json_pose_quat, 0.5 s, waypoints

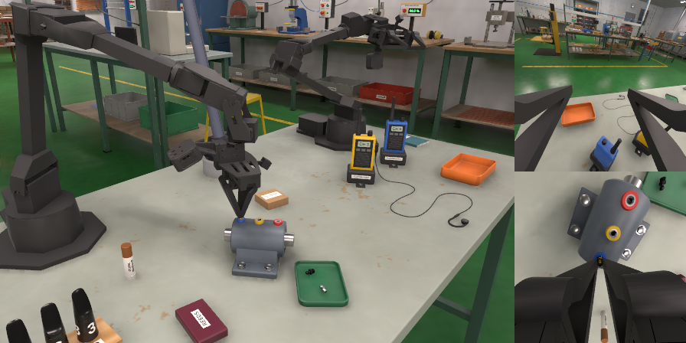R 355 -213 894, 0 0 -100, 94 -35 0, 6. L 258 477 1121, 94 -23 -25, -21 -97 8, 66. Camera 878 -609 1250, -70 59 -39, 65 76 0
{"right": {"position": [0.355, -0.213, 0.894], "rotation": [0.000, 0.820, 0.572, 0.001], "gripper": 0.006}, "left": {"position": [0.258, 0.477, 1.121], "rotation": [0.099, 0.789, -0.060, 0.604], "gripper": 0.066}}

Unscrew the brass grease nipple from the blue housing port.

{"right": {"position": [0.359, -0.212, 0.895], "rotation": [0.001, 0.429, 0.903, 0.001], "gripper": 0.000}}
